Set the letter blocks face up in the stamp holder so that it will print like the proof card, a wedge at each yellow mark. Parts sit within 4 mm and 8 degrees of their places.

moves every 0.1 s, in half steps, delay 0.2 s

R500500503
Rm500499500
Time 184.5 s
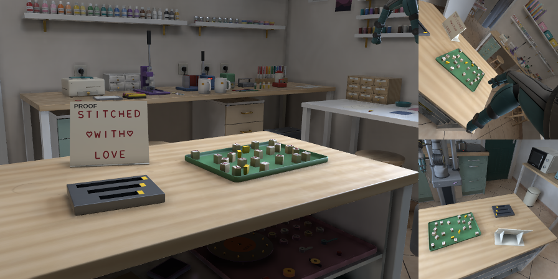C512 R596497471500600500448500585081t513490603i518589604m503590605e629449373

Ri498500500m500484499
Ri496500500m500463488
Ri496500500m501453468
Ri497500500m502464463
Rm501483472
hold
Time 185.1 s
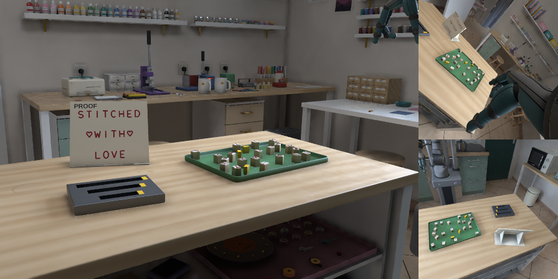C512 R596497471500600500448500585065t513490603i514589604m504546585e629449373

Rm500498494
Rm500500496
R502504507500502500500t500506501i500495501
R505512518500508500500t500511501i500489501
R510524536500516500500t500512501i500488501
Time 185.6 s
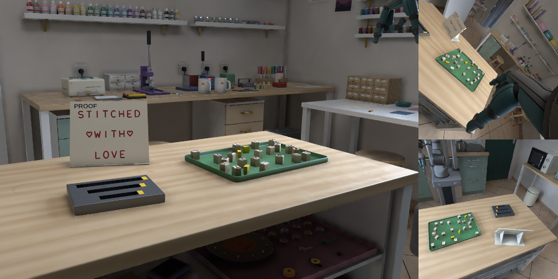C512 R596497471500600500448500585060t513490603i513589604m505536563e629449373

R513536553500522500500t500513500i500487500
R518552574500530500500t500512500i500487500
R523564590500538500500t500512500i500488500
R526572601500542500500t500513500i500489500
R526574607500544500500t500505500i500496500
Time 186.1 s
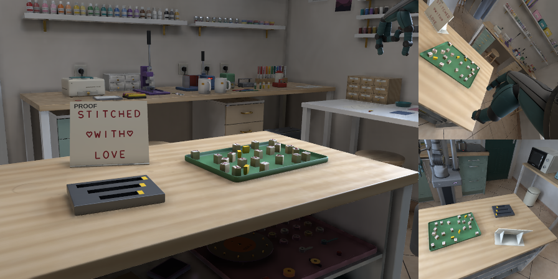C512 R599504481500600500461500592032t513508605i513569605m505537563e627448380

R528576608500546500500t501514498i501487498m501500498
R528576608503546500500t500499500i499497500m501500500
R528576608503546500500t500501500i500498500
R528576608503546500500t500511497i501490497m500500499
R526574607501544499500t500501500i500502500m500500501
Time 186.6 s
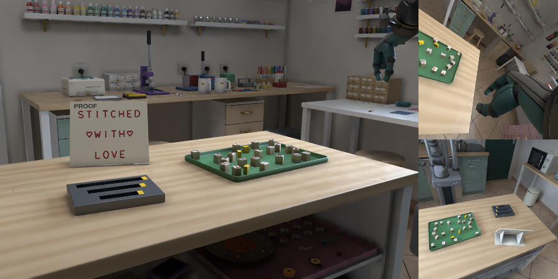C512 R605520503500600499494501600015t513520604i513557605m506537562e622450401

R526570601501542499500
R523562590501538499500
R519552573503532500500
R515538555503524500500
R510526536503516500500t500499500
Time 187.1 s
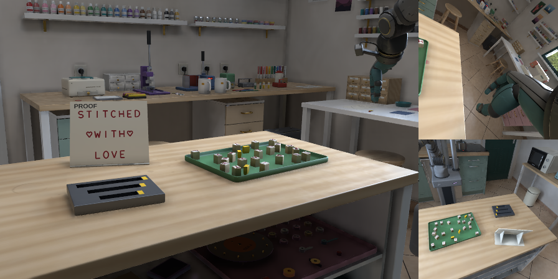C512 R610535525500600499525501597015t513520604i513559605m506537563e615461423

R505514521
R502506510500504500500
hold
hold
hold
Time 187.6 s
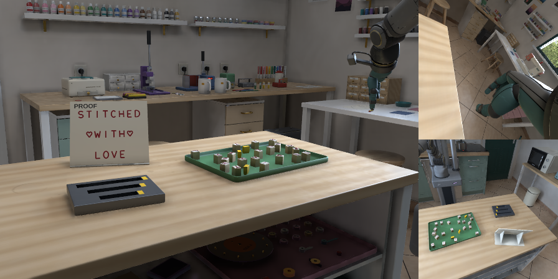C512 R612540531500600500534500594016t513519604i513560605m506537563e612468431

B501501500
B506506501
B515515502
B525525503
B534533504
B540538505
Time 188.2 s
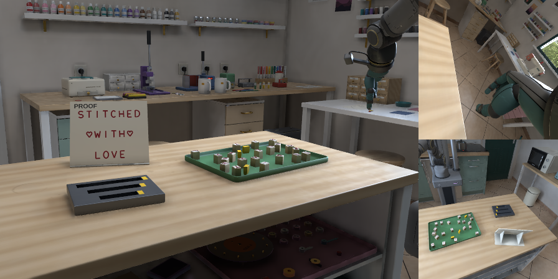C512 R608539532499600500534500594016t513519604i513560605m506537563e608468432

B543542506
B543543506
B541541505
B537536504
B530529504
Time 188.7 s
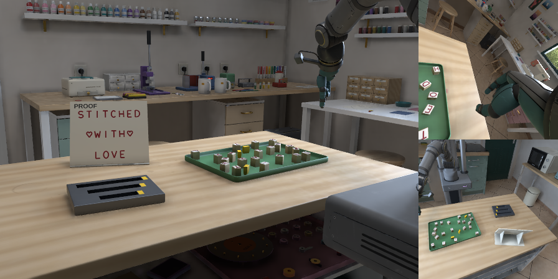C512 R576540539500600500532500595016t513519604i513560605m506537563e578468439

B521520503
B511510502
hold
R506498500
hold
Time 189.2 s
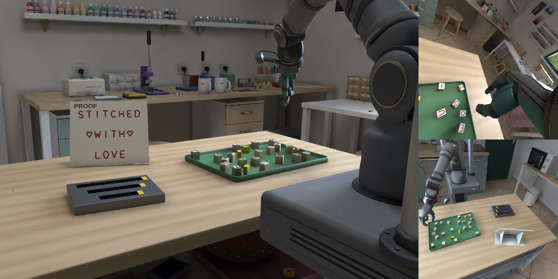C512 R554540543500600500531500595016t513519604i513560605m506537563e559468443

hold
hold
R500504500
R500516500e500516500
R500534500e500534500
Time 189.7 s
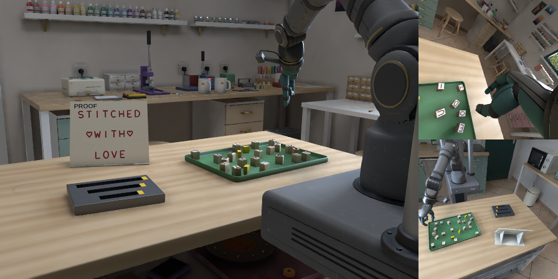C512 R555540543500600500531500595016t513519604i513560605m506537563e559468443

R500552500e500550500
R500564500e499556501
R500560500e499556501
R500554500e500554500
R501552501e500554500
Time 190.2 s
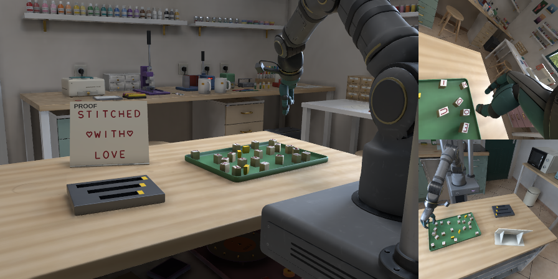C512 R555548543500600500531500595016t513519604i513560605m506537563e559476443

R501552501e500552500
R501550501e500550500
R500538500e503546497
Re501532496
hold
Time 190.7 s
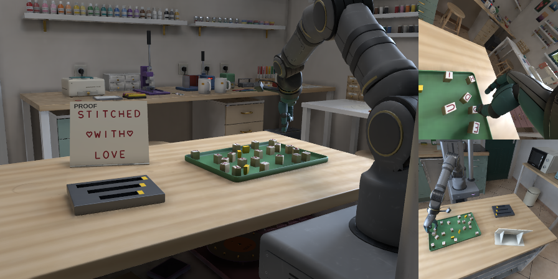C512 R555560543500600500531500595016t513519604i513560605m506537563e558487443

hold
hold
hold
R493508504
R484516510500498500500
R479528516
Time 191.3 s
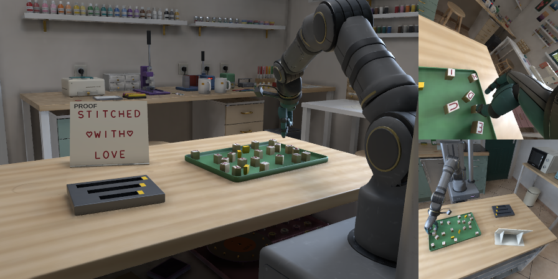C512 R555562543500600500531500595016t513519604i513560605m506537563e559491443

R479536516
R486536511
R493532504
R499526501
R500518500
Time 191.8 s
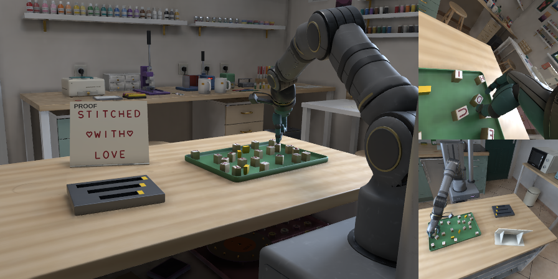C512 R551568545500600500530500595016t513519604i513560605m506537563e557495446

hold
hold
hold
hold
R500502500t500504500i500497500
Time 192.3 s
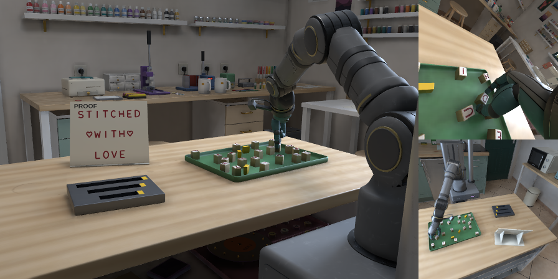C512 R551571545500600500530500595016t513519604i513560605m506537563e556497447

hold
Rt500504500i500496500
Rt500504500i500496500
hold
R501498501t500503500i500496500
R501488501t500501500i500498500m500500499
R500474500t501506498i501494498m500500498
R499450499t501511496i502489496m500500497
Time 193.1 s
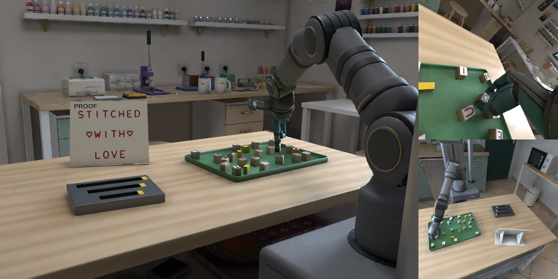C512 R551572545500600500530500595009t513524604i513555605m506537563e556497447

R492430491500498500500t501512496i502488496
R463428472500492500500t500512496m500500497
R431442445500486500500t501512497
R398468421500482500500m500500497
R383488408500480500500
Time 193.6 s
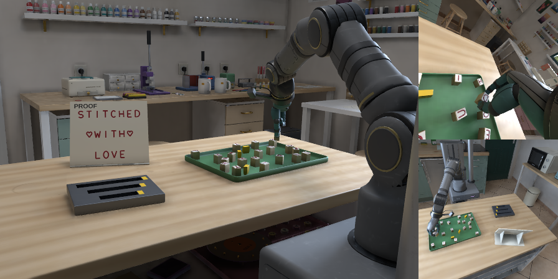C512 R549561544500600500529500596007t513526604i514553605m506537560e557493444

R376500401500478500500
R374504399500476500500m500500497
R373504398499476499500
R374504399499476499500
R374504399499478501500m500501498
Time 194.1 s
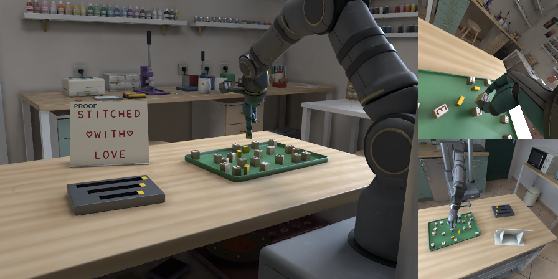C512 R525558525500600501514499599007t513526604i514553605m506537556e551484430

R374504399499478501500
R374504399499478501500
R374504399500476500500
R374504399500476500500
R374504399500476500500
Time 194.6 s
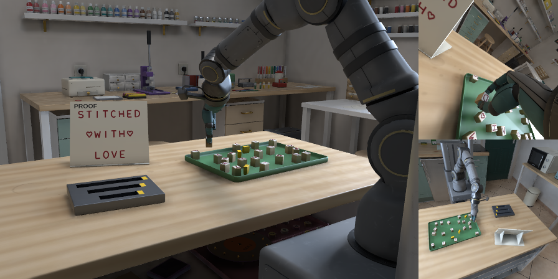C512 R497559503500600500497500600007t513526604i514553605m506538553e545481420

R374504399497478500500
R376504401499478501500
R374506399499476501500
R374504399500476500500
R374504399500476500500
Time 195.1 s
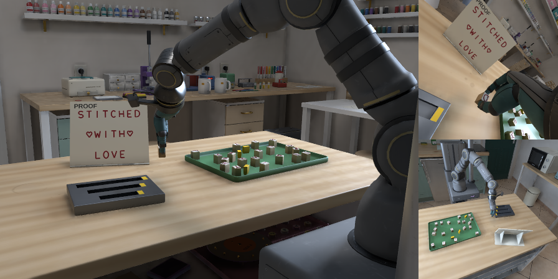C512 R470560481500600500479500598007t513526604i514553605m506538553e538484414

R377504402499478501500
R394504416499480501500
R417502433499484501500
R445500456
R466500472501494501500
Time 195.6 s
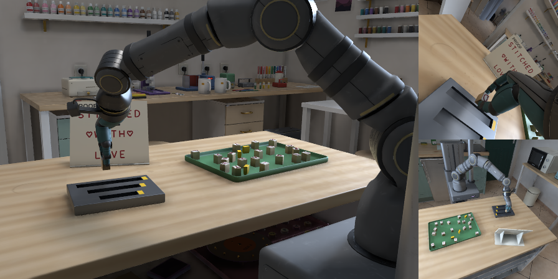C512 R443561459501600500463501593007t513526604i514553605m506538553e526492410

R482500484501496501500
R490498493
R496498499
hold
Rt503512496
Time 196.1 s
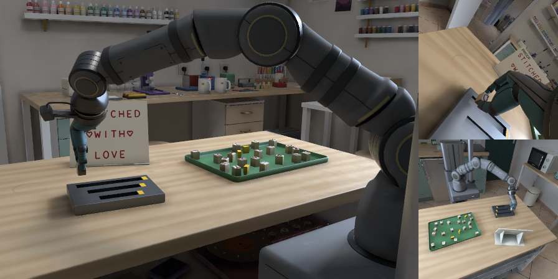C512 R435561452500600500458500591007t513526604i514553605m506538553e522497409

hold
hold
hold
hold
R503498503
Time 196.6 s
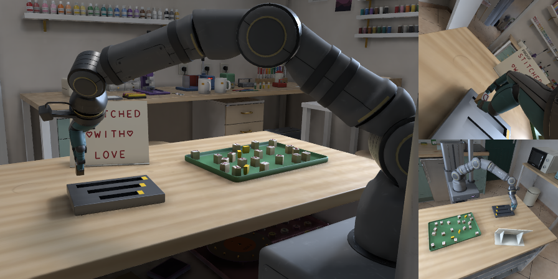C512 R434561452500600500458500591007t514526604i514554605m506538553e522497409

hold
Rt500511497
hold
hold
R504506504497500503500
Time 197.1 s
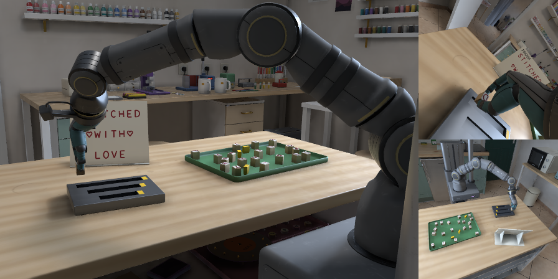C512 R434561453500600500458500591007t514526604i514553605m506538553e522497409

R504512507497498506500
R506522508
R501526507499498504500
R500524503
R500516503
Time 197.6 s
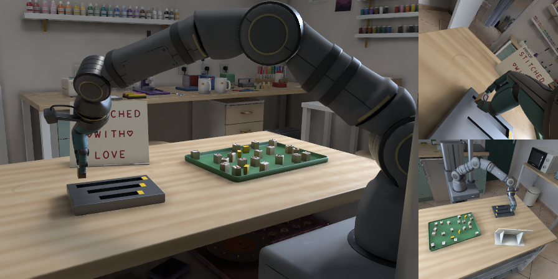C512 R435564454498600499457500590007t514526604i514553605m506538553e522496409

R500510500
hold
hold
hold
hold
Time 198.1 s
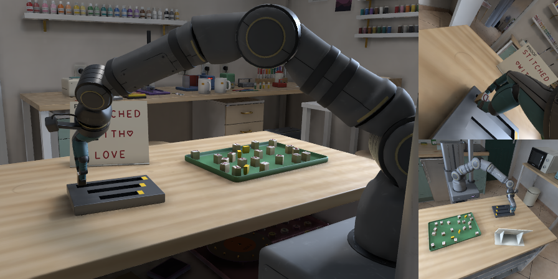C512 R434567454497600499457500590007t514526604i514553605m506538553e522497409

hold
R501500501500502500500
R500502500
R500506500e499504507
R500508500
R500510503
R499510501
R499510501
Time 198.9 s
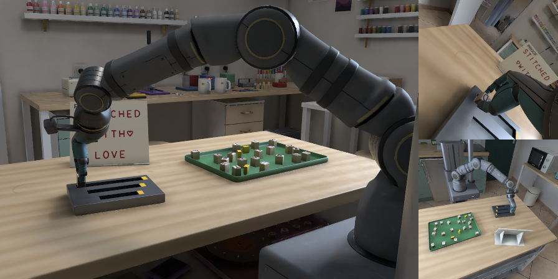C512 R434568453497600499458500591007t514526604i514553605m506538553e521498410

R500510500
R501498501
hold
R503498503
hold
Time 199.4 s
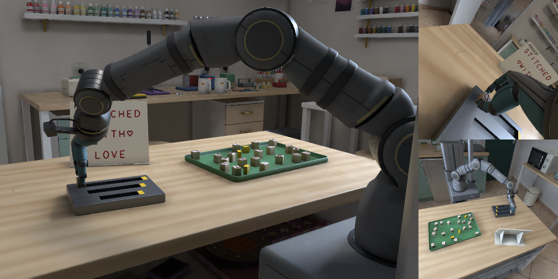C512 R434569453497600499458500591007t513526604i514554605m506538553e521499410

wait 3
R501504499
R500506497
R500508497
hold
R501500501
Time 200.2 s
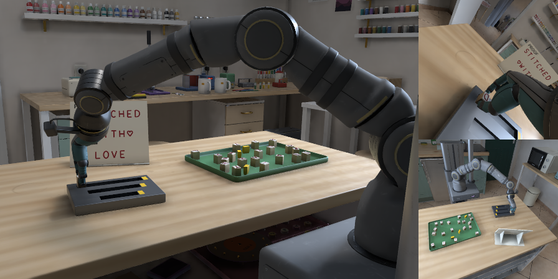C512 R434569453497600499458500591007t513526604i514554605m506538553e521499410

hold
hold
hold
hold
hold
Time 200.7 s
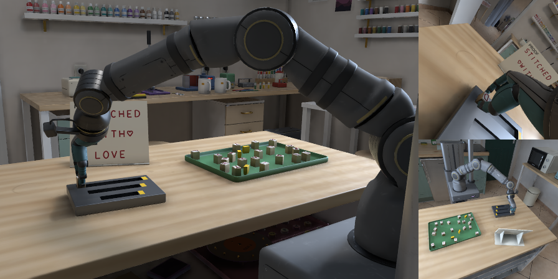C512 R434569453497600499458500591007t513526604i514553605m506538553e521499410

R503494503
R503492503
R503488503
R503486500
R501488501
R501490501
hold
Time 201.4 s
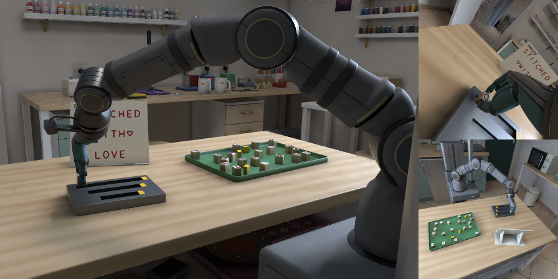C512 R434568454497600499458500591007t513526604i514553605m506538553e522498410

hold
hold
hold
R503504500499500501500
R503508497499502504500
R501510499
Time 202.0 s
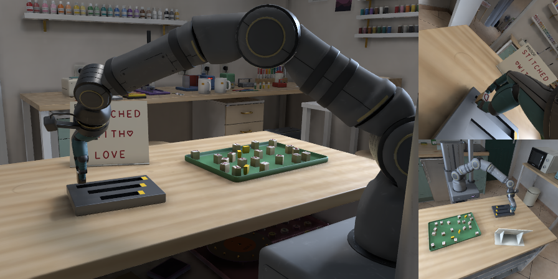C512 R434566454497600499458500591007t513526604i514553605m506538553e522498410

R501508499
R501506504499500501500
R499502507
R500502506501500501500
R500502503504500501500
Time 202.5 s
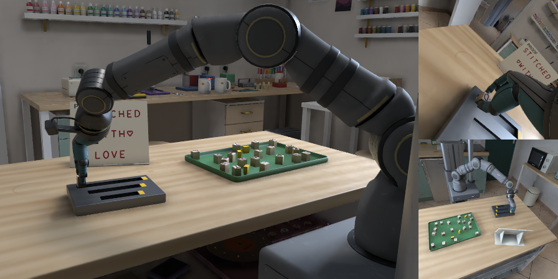C512 R434568453495600498459500591007t513526604i514553605m506538553e522498410

R501502499510500504500
R501502496511500506500
R503502494513500507500
R501502496511500506500
R500500497
